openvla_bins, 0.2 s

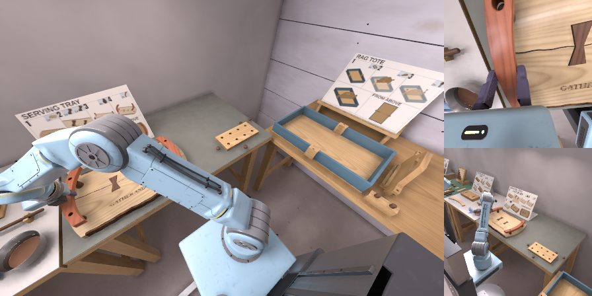R -565 174 555, -20 39 90, 82 -44 38, 34. Base. Camera 616, 0 -66 -75

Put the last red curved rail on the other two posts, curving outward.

128 131 131 130 128 128 5 128 128 128
